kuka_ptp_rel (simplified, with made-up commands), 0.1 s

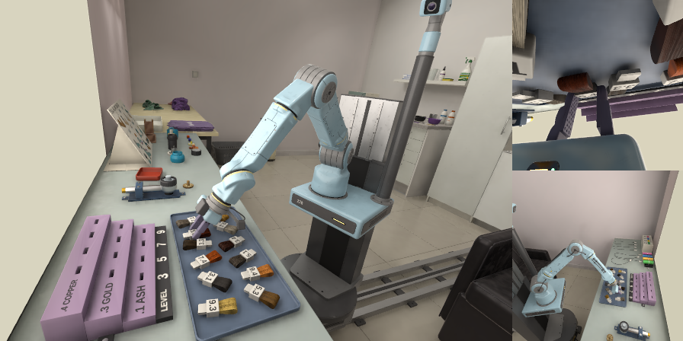R joints -13 47 -18 102 -1 0 25, 685 -31 803, 53 -19 -83, 33 94 0, 28. Torso joints 450. Base. Camera 983 475 1215, -66 -66 -35, -73 68 9

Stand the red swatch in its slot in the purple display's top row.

PTP_REL {A1 -0.01, A2 -0.22, A3 -0.02, A4 0.00, A5 -0.09, A6 0.25, A7 -0.10}
GRIP(20.0)
